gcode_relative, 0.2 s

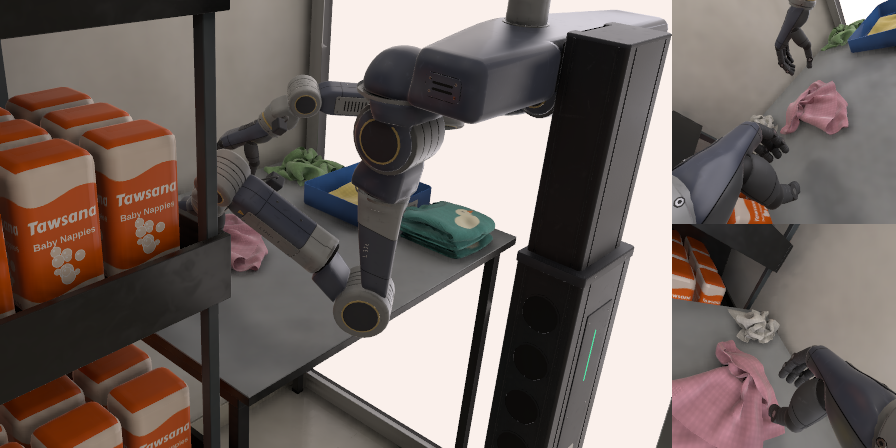R 616 87 934, 12 10 -99, 76 63 15, 40, tips 15 19 124, 21 74 125, 4 75 125, -13 75 122, -28 77 109. L 432 293 918, 13 -5 -99, -94 31 -13, 44, tips 15 -17 124, 21 -76 125, 4 -76 125, -13 -77 122, -28 -78 110. Base. Camera -556 1014 1560, 61 -66 -44, -71 -70 6

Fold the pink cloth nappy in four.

T1 G91 G1 X-0.1 Y-30.0 Z-0.1 A-0.9 B0.9 C-3.6 S41.4
T1 M100 (index) 0.0 1.1 0.0
T2 G91 G1 X29.0 Y2.6 Z5.5 A-0.4 B-0.7 C2.1 S44.3
